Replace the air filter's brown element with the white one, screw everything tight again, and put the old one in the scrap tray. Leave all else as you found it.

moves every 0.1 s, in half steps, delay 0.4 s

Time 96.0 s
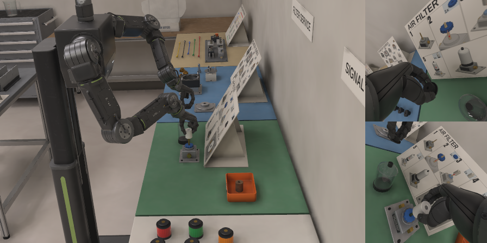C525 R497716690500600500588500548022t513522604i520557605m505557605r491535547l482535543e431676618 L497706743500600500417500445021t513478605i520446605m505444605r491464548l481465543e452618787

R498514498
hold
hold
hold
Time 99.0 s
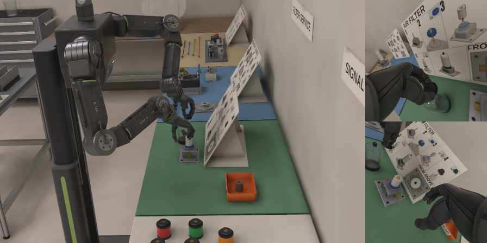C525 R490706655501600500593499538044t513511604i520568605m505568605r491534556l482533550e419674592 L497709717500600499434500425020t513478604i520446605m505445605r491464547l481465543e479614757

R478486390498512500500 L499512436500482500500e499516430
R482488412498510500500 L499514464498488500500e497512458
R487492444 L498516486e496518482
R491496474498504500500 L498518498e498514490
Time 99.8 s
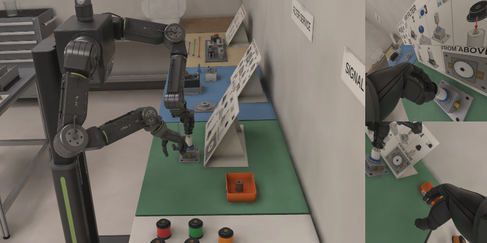C525 R483702618500600500597499525044t513511604i520568605m505568605r491534556l482533550e403656564 L497713690500600500457500409020t513478604i520446605m504445605r491464547l481465543e486616720

Lt501491498m500505499
Lm500504499
Lt501492498i500503499
Ll501500501
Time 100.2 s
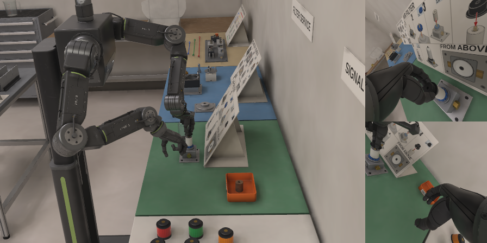C525 R483702618500600500597500524044t513511604i520568605m505568605r491534556l482533550e403655563 L497715690500600500457500410020t513478605i520446605m505445605r491464547l481465543e485618720

R498498504 Lr500501501
L498500504
R498498506 L498500506t500491498i499504499
Lm500505498
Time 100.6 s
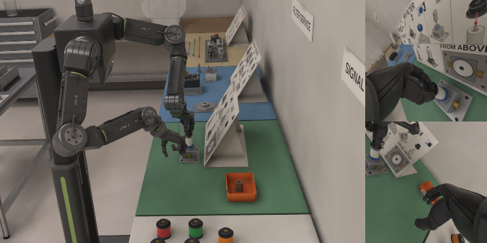C525 R482702618500600500597500524044t513511604i520568605m505568605r491534556l482533550e403655563 L497715690500600500457500410021t513478605i520446605m506444606r491464547l481465543e485618720

hold
Lt501491498r500499499
hold
hold
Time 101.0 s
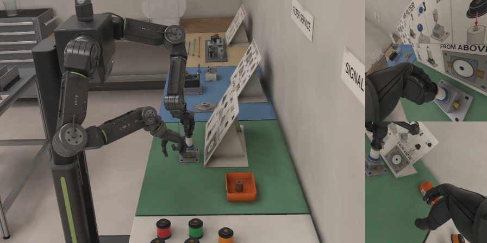C525 R483702618500600500597500524044t513511604i520568605m505568605r491534556l482533550e403655563 L497715690500600500457500410021t513478605i520446605m506444606r491465548l482465543e485618720

L498502500
L498506500
L496510500
L496510502
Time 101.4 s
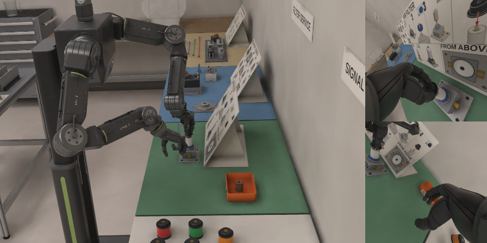C525 R483702618500600500597500524044t513511604i520568605m505568605r491534556l482533550e403655563 L497715690500600500457500410021t513478605i520446605m506444605r491464548l482465543e485618720

L498510502
L498510502
L498508502
Lt501489497i499505499m499506498l500500499
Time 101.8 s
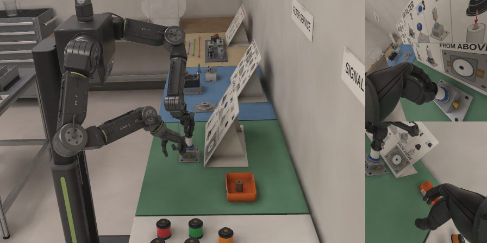C525 R483702618500600500597500524044t513511604i520568605m505568605r491534556l482533550e403655563 L497716690500600500457500410021t513478605i520446605m506444605r491464547l482465543e485618720

Lt501487497i499506499m499507498
Lt502485495i499507498m500508497
Lt502484495m500508497
Lt502485496
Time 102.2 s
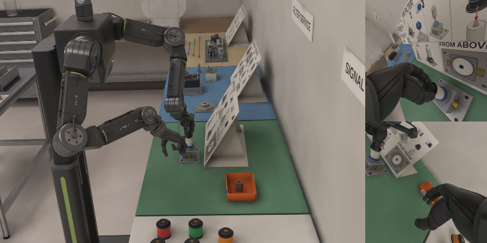C525 R482702618500600500597500524044t513511604i520568605m505568605r491534556l482533550e403655563 L497718690500600500457500410021t513478605i520446605m506444605r491464547l482465543e485620720

L498504502500506500500t502484495i499507498
L498504502500518500500t502483495i499508498m500508497
L498504502500536500500
L498504502500560502500t501483495e502494516
L498504500500584502500e501502546
L498504500500608502500e496516582
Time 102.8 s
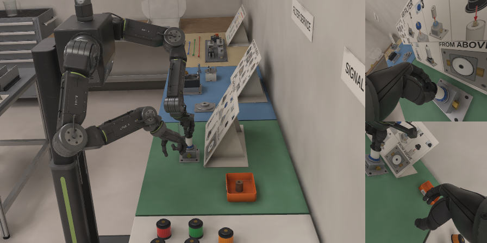C525 R482702618500600500597500524044t513511604i520568605m505568605r491534556l482533550e403655563 L497718690500600500456500410020t513478604i520446605m505445605r491464547l482465543e485620720

L496504500498622500500e486526612
L496504500498632500500e475530631
L494504502498634500500t502484496i499506498e463526639
R498500500 L494504502498634500500e453522639
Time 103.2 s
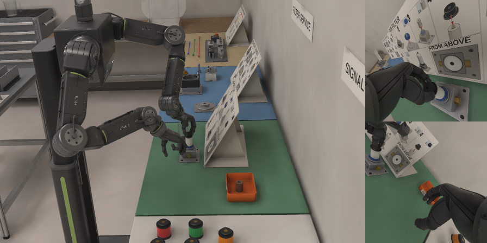C525 R482702618500600500597500524044t513511604i520568605m505568605r491534556l482533550e403655563 L497718690500600501427500432019t513477604i520446605m505445605r491464547l482465543e485618722

L494504502498634500500e454506619
L494504502498636498500t502485496m500507498
L496504502498636498500
L496504502498636500500
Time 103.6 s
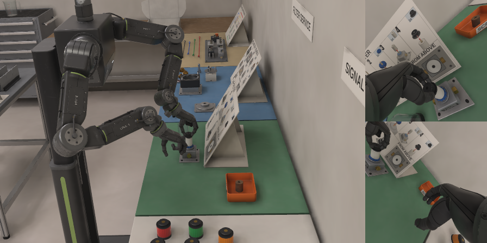C525 R482702619500600500597500524044t513511604i520568605m505568605r491534556l482533550e403656563 L497718690499600500400499501020t512478604i520446605m505445605r491464547l482465543e482622742

L496502502500636500500t502484496
L496502504500636500500
L496502504500636500500
L496502504500634500500e513518462
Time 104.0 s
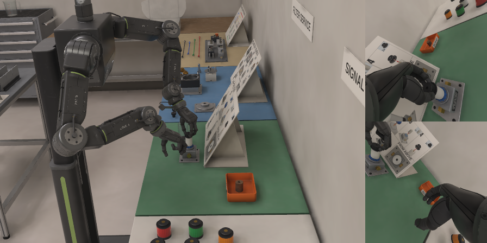C525 R482702619500600500597500524044t513511604i520568605m505568605r491534556l482533550e403655563 L496718690501600500430500572020t513478604i520447605m505445605r491464547l482465543e477620758

L496502502500634500500e505544464
L496504504502634500500e501562458
L498504506504634500500t501485495i499505499m500505498
L498504506504634500500t500485496
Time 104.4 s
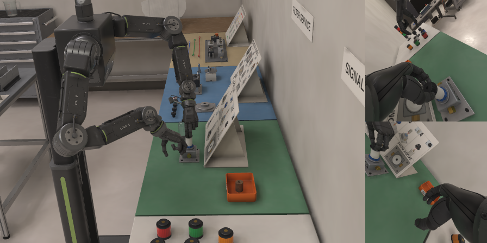C525 R483702619500600500597500524044t513511604i520568605m505568605r491534556l482533550e403655563 L496718690501600499502501600020t513478605i520446605m505445605r491464547l482465543e480615754

L500504504502634500500t501486496i499505499
L498504504502636500500t501485496m500507498
L500504504502636500500
L500504502502636500500
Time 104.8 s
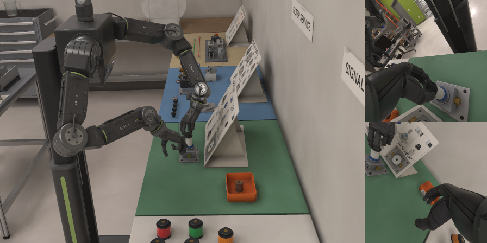C525 R482702619500600500597500524044t513511604i520568605m505568605r491534556l482533550e403655563 L496718690501600499572500569020t514478604i520446605m505445605r491464547l482465543e481622747

L500502502502634500500
L500502502502634498500
L500502502502634498500
L500502502500636500500e501486462
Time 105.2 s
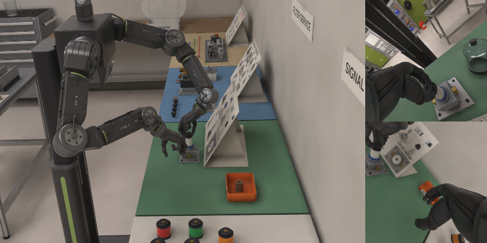C525 R482702618500600500597500524044t513511604i520568605m505568605r491534556l482533550e403655563 L496718691500600499600500497020t513478604i520446605m505445605r491464547l482465543e484625730

L500502502502636500500t500486496m500506498e500490482
L500502502500636500500e502492498
L498502500500634498500
L498502500500634500500e506478506
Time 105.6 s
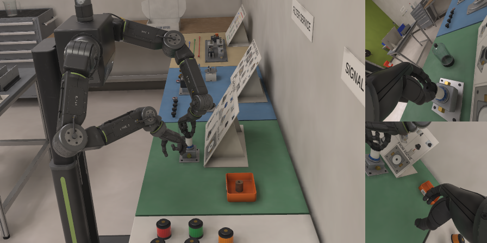C525 R482702618500600500597500524044t513511604i520568605m505568605r491534556l482533550e403656563 L497718691500600500568499427020t514478604i520446605m505445605r491464547l482465543e484623718

L498500500500634500500e506478512
L498500500500636500500e507480528
L496502500500636500500e503496558
L496502500500634500500e498514590
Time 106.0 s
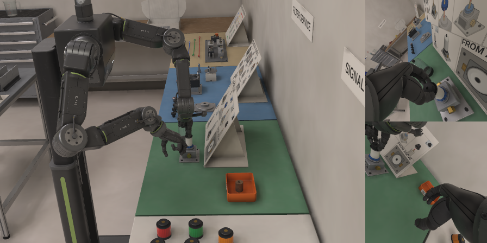C525 R482702618500600500597500524044t513511604i520568605m505568605r491534556l482533550e403655563 L497718690500600500496500400020t513478604i520446605m505445605r491464547l482465543e485620716

L494500500500618500500e492522602
L494500502498578498500
hold
hold
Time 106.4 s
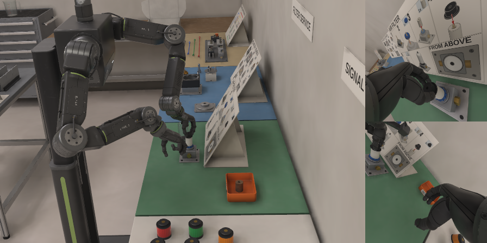C525 R482702618500600500597500524044t513511604i520568605m505568605r491534556l482533550e403656563 L497718690500600500426500433020t513478604i520446605m506445605r491464547l482465543e486617720

L498500500500502500500
hold
hold
L498500502500498500500t499488497e498508504
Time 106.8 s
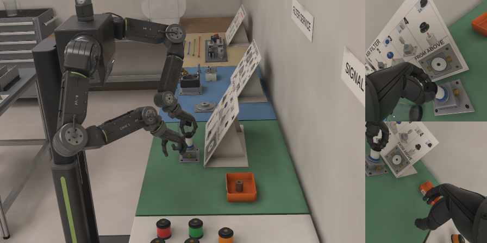C525 R483702619500600500597500524044t513511604i520568605m505568605r491534556l482533550e403655563 L497718690500600500404500470020t514478604i520446605m506445605r491464547l482465543e485619733

L498500502500494500500t500495499i500502499m500503499e494518510
L498500502500486500500t500501500i500499500m500499500
L498500502500472500500t500501500
L498502502500438500500t500502500i500498500m500498500e497522476
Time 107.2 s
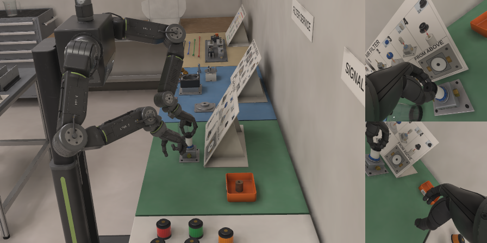C525 R482702618500600500597500524044t513511604i520568605m505568605r491534556l482533550e403655563 L497718690500600500404500471020t514477604i520446605m506444605r491464547l482465543e485619733

L498502502500402500500t500502500i500497500m500498500e505504436
L498500502500376500500t500504500i500495500m500495500e506494414
L498500500500364500500t500507500i500492500m500491501r500500503l501502502e506484408
L498498500500360500500t499505500m499490501r500502505l501501504e500490426
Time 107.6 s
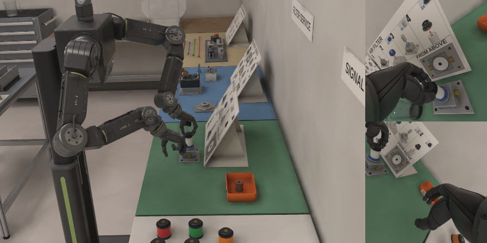C525 R482702618500600500597500524044t513511604i520568605m505568605r491534556l482533550e403655563 L497718690500600500408500460023t513479604i520444605m506443605r491464547l482465543e484621734

L498498500500360500500m500495500r500503504l500501504e497498444
L498496502500360500500m500499500r500502504e495504466
L498498502500360500500m500502500r500500503l500500503e496512480
L498498500500360500500e496516498
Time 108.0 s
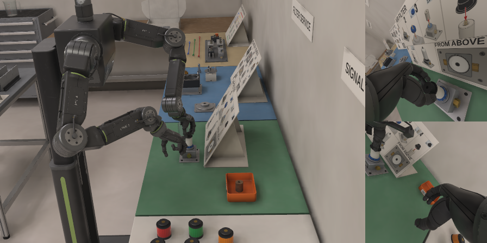C525 R483702618500600500597500524044t513511604i520568605m505568605r491534556l482533550e403655563 L497718690500600500456500410035t513484604i520438605m506437605r491464549l482466543e485621723

L498498500500360500500m500501500r500500502
L500498500500362500500l500500501
L500498504500362500500l500500501
L500498504498360500500e496516572
